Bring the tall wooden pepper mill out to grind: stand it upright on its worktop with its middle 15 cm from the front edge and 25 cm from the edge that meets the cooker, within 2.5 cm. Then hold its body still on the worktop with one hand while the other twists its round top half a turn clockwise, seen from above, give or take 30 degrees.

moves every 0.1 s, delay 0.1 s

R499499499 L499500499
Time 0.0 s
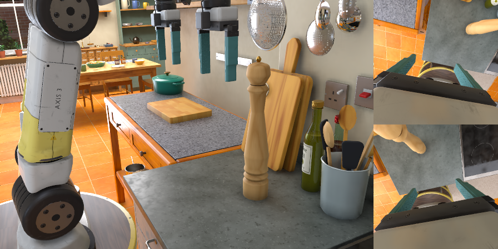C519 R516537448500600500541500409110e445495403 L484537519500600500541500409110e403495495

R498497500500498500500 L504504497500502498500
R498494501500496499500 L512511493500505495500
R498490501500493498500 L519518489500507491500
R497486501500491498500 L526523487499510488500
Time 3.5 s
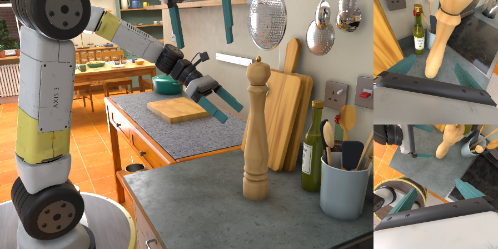C519 R510519455512599506594491468110e441494403 L532575493570559459450500414110e407497501

L515513489
L523519484
L527522482
L527523482
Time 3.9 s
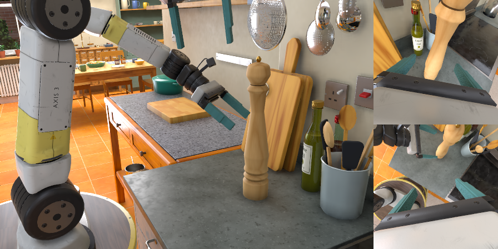C519 R510519455512599506594491468110e441494403 L538580489570559459449500414110e413499503

L526523482
L522519486
L517515489
L510508493501500500500
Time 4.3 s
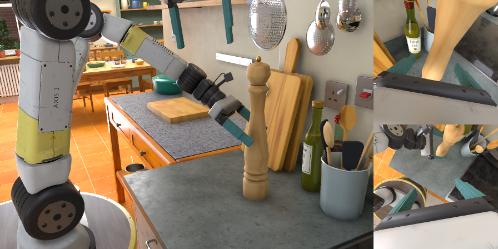C519 R510519455512599506594491468110e441494403 L551591481570559459449500414110e429505507

L503503496
hold
hold
L499499501
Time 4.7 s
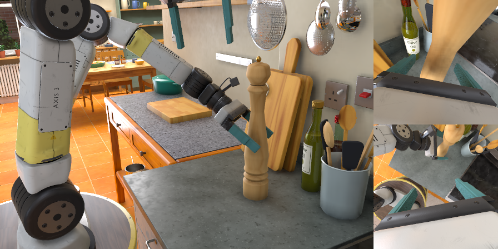C519 R510519455512599506594491468110e441494403 L553592480570559459449500414110e430506506

hold
hold
L499499501
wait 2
L499499500500500500460
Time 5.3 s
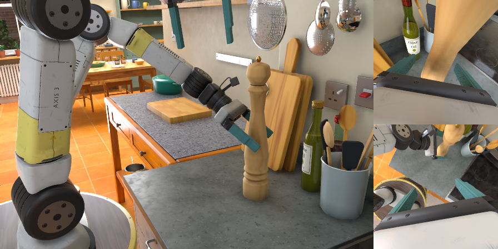C519 R510519455512599506594491468110e441494403 L553592480570559460450500414110e430506506

L499499500500500500460
L499500499500500500460
hold
L499499500500500500460
L498499500500500500460
L498499500500500500460
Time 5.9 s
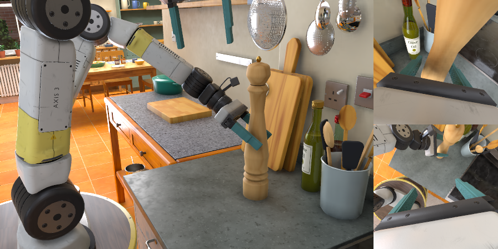C519 R510519455512599506594491468110e441494403 L553592480570559460450500414069e430506506

L499500500500500500490
L499500500500500500490
L499496500500500500490
L499491500
L499485499
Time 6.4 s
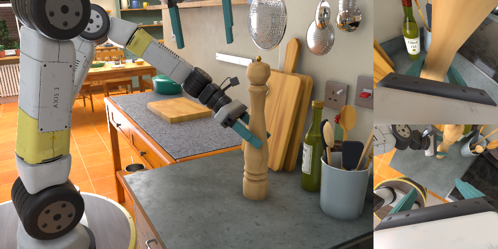C519 R510519455512599506594491468110e441494403 L553592481569559460450500414061e430505506

L498482499
L498484499
L499491500
hold
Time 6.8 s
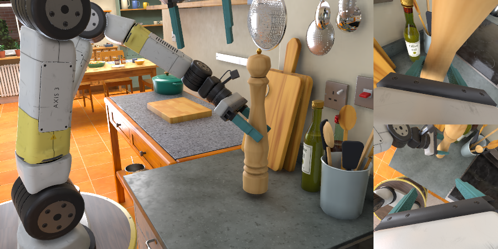C519 R510519455512599506594491468110e441494403 L553586480569559460450500414061e428504504

L499498500
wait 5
L498498499
hold
L498498499
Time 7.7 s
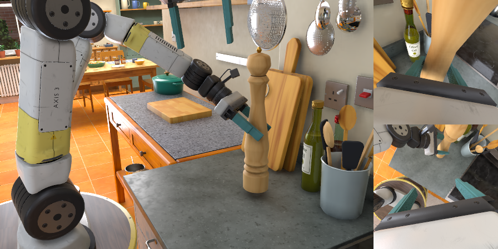C519 R510519455512599506594491468110e441494403 L553586480570559459450500414061e427504504

hold
hold
L489498493
L478498485500501500500
L468498477500502500500
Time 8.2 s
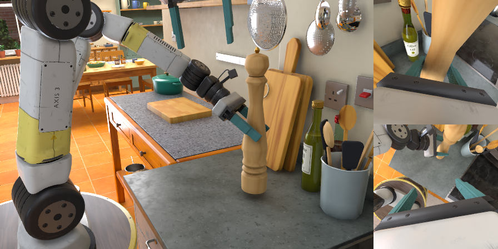C519 R510519455512599506594491468110e441494403 L550586478569559459449500414061e426503504

L462498472500504500500
L459498470500504500500
L459499470500504500500
L458499470500504501500
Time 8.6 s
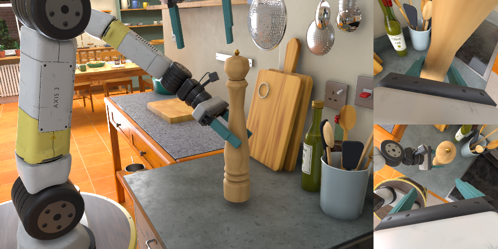C519 R510519455512599506594491468110e441494403 L534586466568559456445501416061e415498501

L459500470500505501500
L463502472500507500500
L469505477500508500500
L480508485500507500500
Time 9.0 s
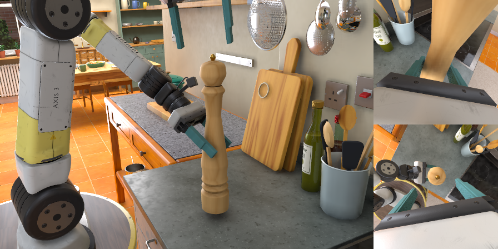C519 R510519455512599507594491468110e441494403 L518587454564559451439501421061e404495496

L490510492500506500500
L496509498500504501500
L498507500
L499504500
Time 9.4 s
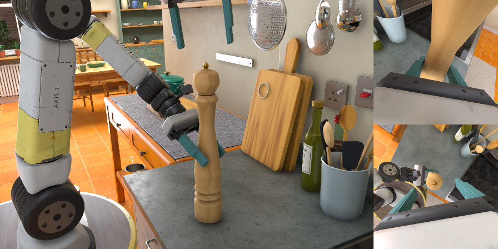C519 R510519455512599506594491468110e441494403 L514591451559560446433500426061e405495496

L498502500
L498500500
hold
hold
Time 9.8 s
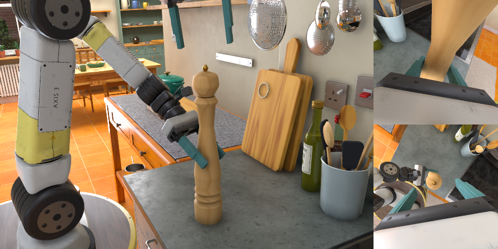C519 R510519455512599506594491468110e441494403 L514592451560560446433500426061e406495497

R499513500500500501500
R499527501499500503500
R499535500498500504500
R498538500497500505500
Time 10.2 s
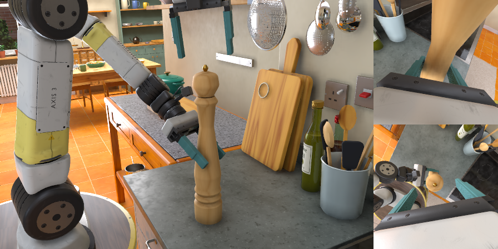C519 R510527456509599505594493468110e440494402 L514592451560560446433501426061e406495497

R498537500497500505500
R499534500498500504500
R498528499499500503500
R498521499499500503500
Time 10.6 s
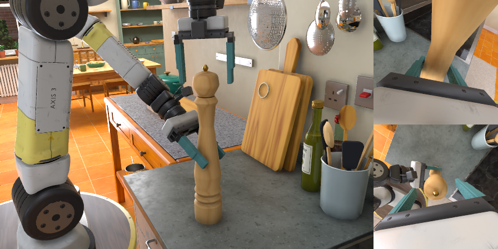C519 R510544456502600501595499468110e441494401 L514592451560560446433500426061e406495497

R498510500
L499500500500500500500
R498499500
hold
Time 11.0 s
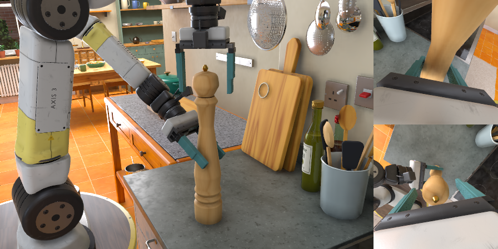C519 R509547456500600501595500468110e441494401 L514592451560560446433501426061e406495496

R499500500500500500460
R499500500500500500460
R499499499500500500460
R499499499500500500460
R499499500500500499460
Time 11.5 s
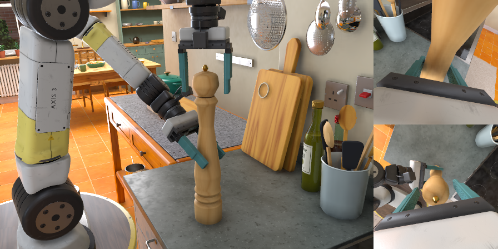C519 R510547456500600501595500468085e441494402 L514592451560560446433500426061e406495497

R499500500500500499460
R498500500500500500460
R499499499500500500460
R499499500500503500490
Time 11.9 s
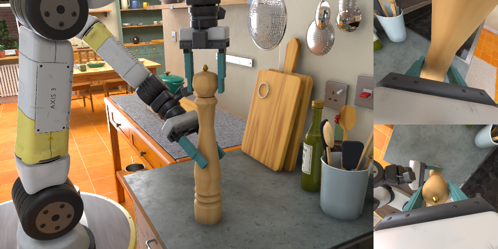C519 R510547456500600501595500468066e441494401 L514592451560560446433501426061e406495497

R499499500500518500490
R498499500500535500490
R498499500500547501500
R498499500501553501500
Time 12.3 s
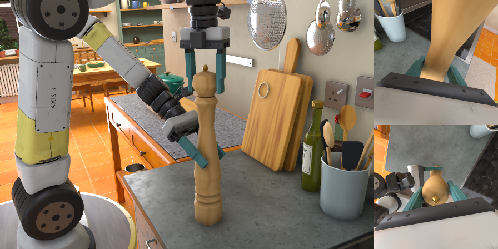C519 R510547456501600500577499436066e441494402 L514592451560560446433501426061e406495497

R498499500501554501500
R498499500501554501500
R499499500502555501500
R499499501502555500500
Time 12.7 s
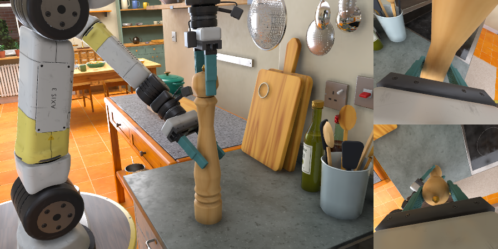C519 R510547455501600499516499401066e441494402 L514592451560559446433501426061e406495497

R499499501502555500500
R499499501502555500500
R499499501502555499500
R499499501502555499500
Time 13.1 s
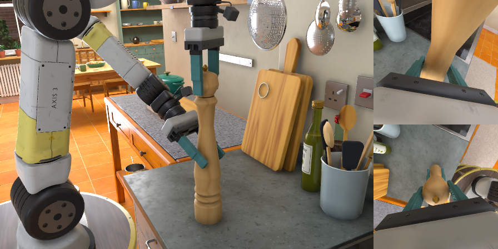C519 R510547455499600499438499422066e442494402 L514592451560560446433500426061e406495497

R499500501501555499500
R499500500501554499500
R499500500500550499500
R499500500500543499500
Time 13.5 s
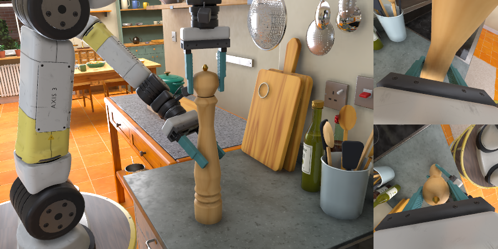C519 R509547456499600501400499502066e441494402 L514592451560560446433500426061e406495497

R499500500500526499500
hold
R500500499500502500500
hold
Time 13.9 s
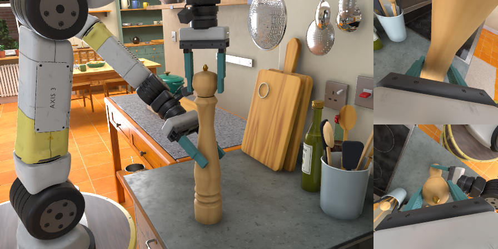C519 R509547456500600501406500533066e441494402 L514592451560560446433500426061e406495497

hold
hold
hold
hold
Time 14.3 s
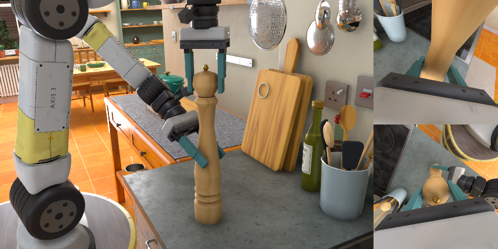C519 R510547456500600501406500534066e441494402 L514592451559560446433500426061e406495497

hold
hold
hold
hold
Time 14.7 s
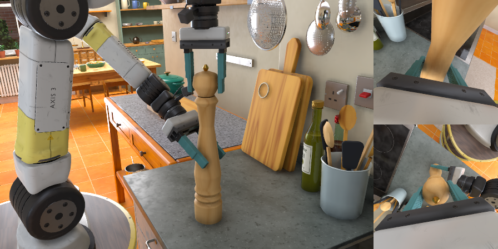C519 R510547456500600501406500534066e441494402 L514592451559560446433500426061e406495497

hold
R499500500500500500540 L499501498501500499540
R499500500500500499540 L499501498501500499540
R499500500500500499540 L499501498501500500540
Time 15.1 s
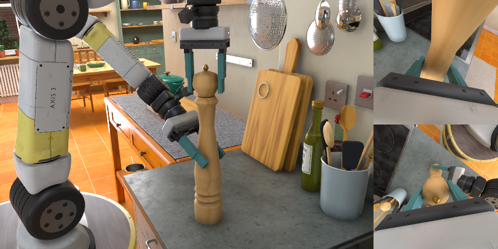C519 R510547455500600501406500534066e441494402 L514592451560560446433500426061e406495497

R499500500500500500540 L499501499500500500540
R498499500500500500530 L499499500500500499522
L499499500
R498495499 L496497501
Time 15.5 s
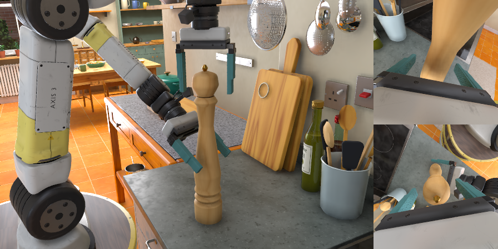C519 R510547456500600501406500534110e441494402 L514593451560560446433500426110e406495497

R499482499500500499500 L488488509
R499467500501500498500 L478478518
R499457500502500497500 L471472525
R499454500502500497500 L469470527
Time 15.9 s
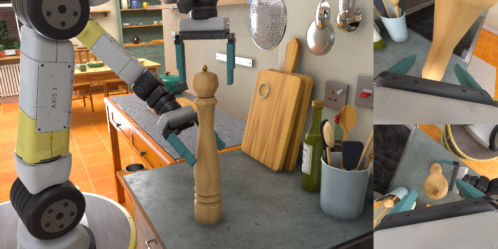C519 R510540456501600501406501534110e441494402 L509588455560559447433501426110e398494494

R500458500501500497500 L472473524
R500466500501500497500 L477479519
R499482500 L487488510
R499495500
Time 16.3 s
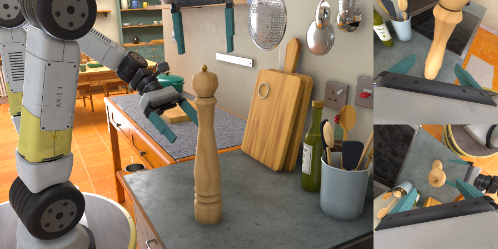C519 R510522456506600504406504534110e444494406 L497577465560559447433501426110e381493486

hold
hold
R498499499 L499499500
hold
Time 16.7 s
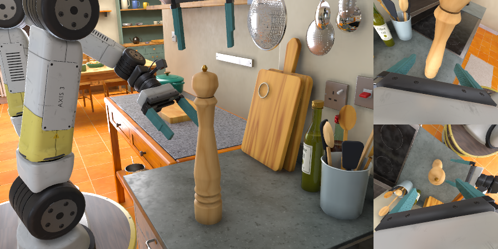C519 R510521456506600504406505534110e444494406 L497576466560560447433501426110e380493486

hold
hold
hold
hold
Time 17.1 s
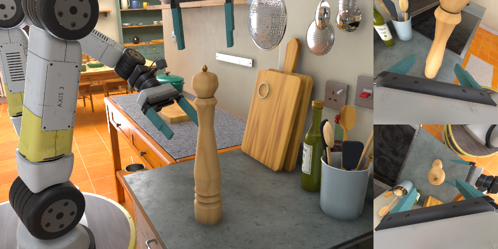C519 R510520456506600504406505534110e444494406 L497576466560560447433501426110e380493486

hold
hold
hold
hold
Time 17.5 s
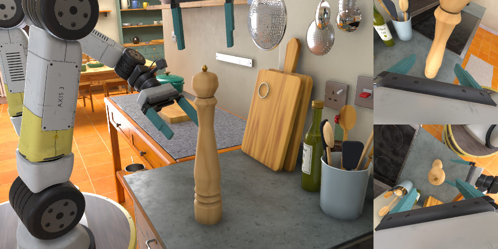C519 R510520456506600504406505534110e444494406 L497576466560560447433501426110e380493486

hold
hold
hold
hold
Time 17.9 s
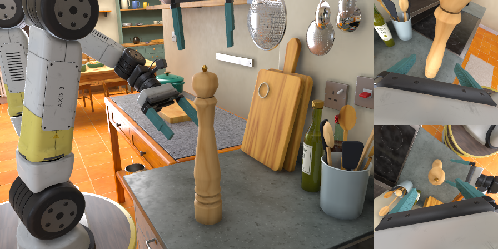C519 R510520456506600504406505534110e444494406 L497576466560560447433501426110e380493486

hold
hold
hold
hold
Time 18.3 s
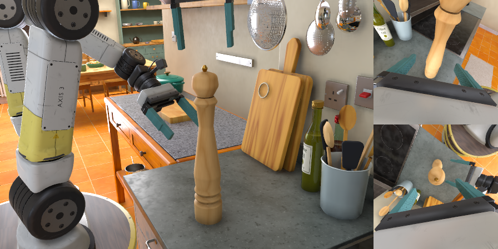C519 R510520456506600504406505534110e444494406 L497576466560560447433501426110e380493486

hold
hold
hold
hold
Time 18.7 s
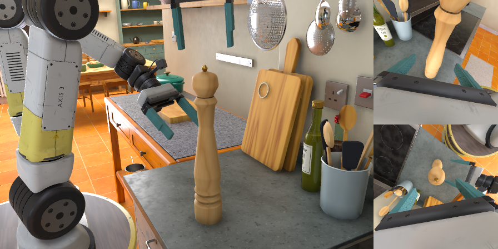C519 R510520456506600504406505534110e444494406 L497576466560560447433501426110e380493486

hold
hold
hold
hold
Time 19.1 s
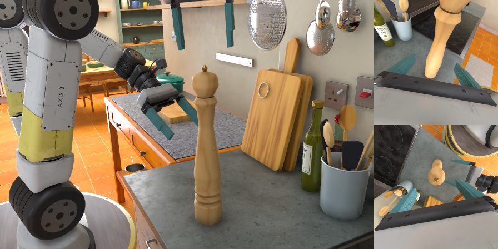C519 R510520456506600504406505534110e444494406 L497576466560560447433501426110e380493486

hold
hold
hold
hold
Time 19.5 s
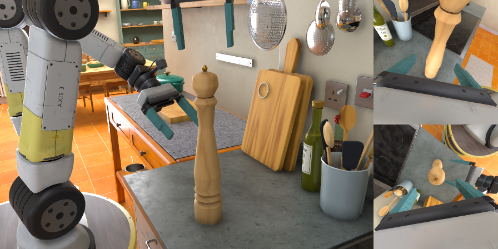C519 R510520456506600504406505534110e444494406 L497576466560560447433501426110e380493486

hold
hold
hold
hold
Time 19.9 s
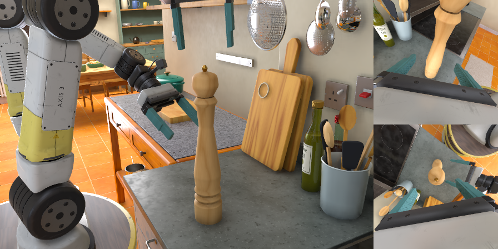C519 R510520456506600504406505534110e444494406 L497576466560560447433501426110e380493486

hold
hold
hold
hold
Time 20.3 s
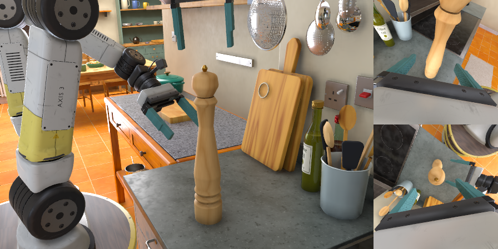C519 R510520456506600504406505534110e444494406 L497576466560560447433501426110e380493486

hold
hold
hold
hold
